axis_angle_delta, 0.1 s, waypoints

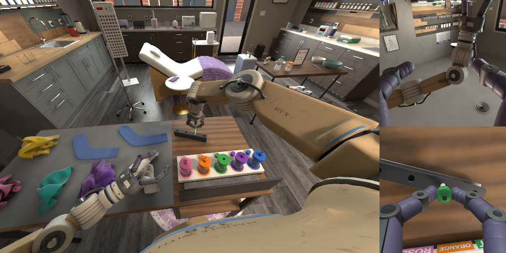R 569 -250 963, 28 -13 -95, -42 -91 0, 12, tips 0 -13 146, 0 16 146. L 346 0 1083, 35 -94 0, 94 35 0, 70, tips 0 43 146, 0 -43 146. Base. Head -22 46. Camera 80 -9 1513, 65 -27 -71, -38 -93 1

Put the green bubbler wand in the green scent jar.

right position: -0.7 0.0 6.3; gripper: 0.1; thumb: 0.0 1.4 -0.6; index: 0.0 -1.9 -0.8
left position: 0.0 0.0 0.0; rotation: -0.80 -0.60 0.03 0.5; gripper: 7.0; thumb: 0.0 0.0 0.0; index: 0.0 -0.1 0.0
base: 0.0 0.0 0.0
head: 0.5 0.1
